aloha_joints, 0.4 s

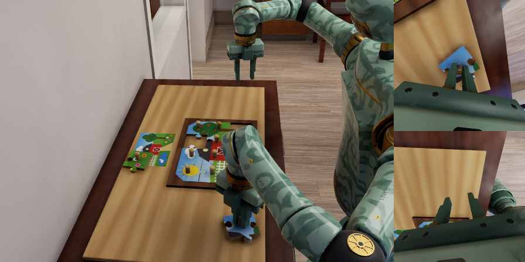R joints 117 65 -91 116 -120 122 85, 435 -302 1027, -1 0 -100, -96 -26 1, 38. L joints 96 65 -79 124 132 -118 -26, 418 283 961, 0 -1 -100, -82 57 -1, 13. Torso joints 265. Base. Camera 399 927 1655, 14 -81 -57, -99 -14 -5
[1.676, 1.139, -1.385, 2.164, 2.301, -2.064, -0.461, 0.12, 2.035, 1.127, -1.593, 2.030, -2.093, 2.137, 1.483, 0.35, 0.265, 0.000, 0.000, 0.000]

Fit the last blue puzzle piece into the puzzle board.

[1.829, 1.020, -1.423, 2.096, 2.445, -2.137, -0.237, 0.00, 2.034, 1.127, -1.593, 2.029, -2.093, 2.136, 1.482, 0.35, 0.265, 0.000, 0.000, 0.000]
